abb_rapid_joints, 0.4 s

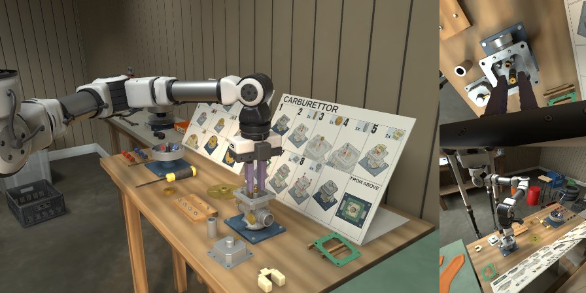R joints -52 92 86 104 88 93 -138, 742 -1 114, 1 0 -100, 100 -8 1, 17. Torso joints 643. Base. Camera 341 -644 462, 41 85 -32, 90 -44 -3
MoveAbsJ [-51.7,91.5,86.3,103.7,88.3,92.9,-137.7], vmax, fine, tool0;
g_MoveTo 16.9;
Set_torso [643.0];
Set_base [0.0,0.0,0.0];

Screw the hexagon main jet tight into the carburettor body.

g_MoveTo 0.0;
